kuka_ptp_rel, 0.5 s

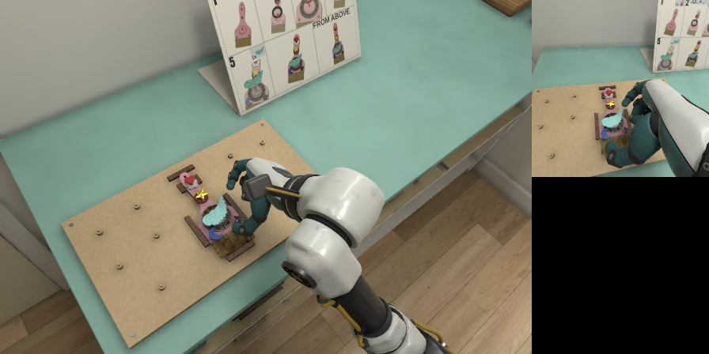R joints 26 23 123 16 -97 61, 534 -298 137, 32 39 -86, 76 -65 -1, 41, tips 15 9 117, 15 85 118, 7 44 74, -10 40 66, -22 40 59. Torso joints 272. Base. Camera 343 -71 670, 29 -48 -83, -76 -64 10

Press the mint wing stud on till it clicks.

PTP_REL {A1 -0.45, A2 0.24, A3 3.15, A4 -0.47, A5 -2.53, A6 1.80}
GRIP(41.2)
